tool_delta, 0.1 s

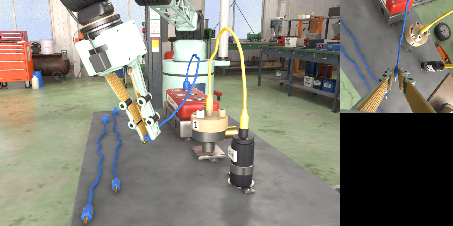R -53 221 710, 36 93 7, 82 -28 -49, 15. Camera 331, 0 25 97, 100 1 0

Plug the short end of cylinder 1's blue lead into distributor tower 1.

R518498493489511513485
